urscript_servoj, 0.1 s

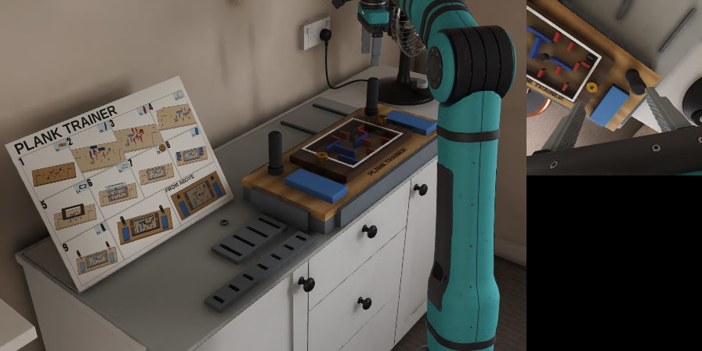R joints 18 8 81 0 90 91, 708 -205 247, 0 0 -100, 95 -31 0, 80. Camera -563 661 792, 79 -35 -50, -42 -91 -3
servoj([0.3064, 0.1376, 1.4218, -0.0001, 1.5747, 1.5808])
rq_move(69)

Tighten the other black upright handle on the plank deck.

servoj([0.2587, 0.0511, 1.5001, -0.0002, 1.5845, 1.7421])
